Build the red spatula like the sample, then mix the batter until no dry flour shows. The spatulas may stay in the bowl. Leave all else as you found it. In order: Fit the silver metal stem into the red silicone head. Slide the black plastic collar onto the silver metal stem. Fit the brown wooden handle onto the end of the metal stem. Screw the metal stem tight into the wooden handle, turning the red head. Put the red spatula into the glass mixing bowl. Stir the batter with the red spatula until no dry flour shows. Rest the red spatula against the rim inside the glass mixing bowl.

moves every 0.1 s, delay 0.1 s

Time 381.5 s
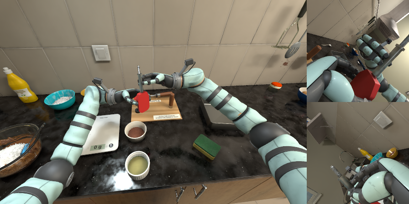C539 R492553342428491431430514570005t513532604i519550605m504549604e588577303 L491568338572488431430487429046t508489604i518431605m503430605e429599284 E494533

R500501498 L499496499
R499501498 L499496499
R499501498
R500501498
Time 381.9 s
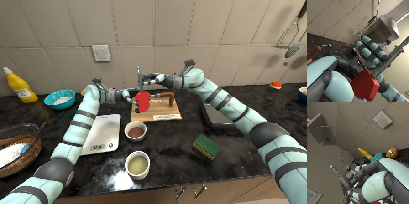C539 R492553342428490431430514570004t514533604i519550605m504549604e588577303 L491568338572488431430487429046t507489604i517431605m503430605e429599284 E494533

hold
hold
R500499499
R500498499 L500499498
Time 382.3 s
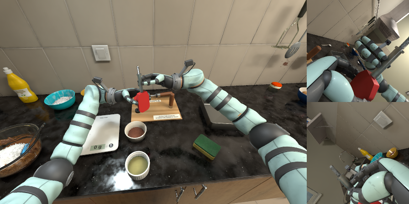C539 R492553342428490431430514570004t514533604i519550605m504549604e588577303 L491568338572488431430487430046t507489604i517431605m503429605e429599284 E494533

R500498499 L500500498
R500497499 L499501498
hold
hold
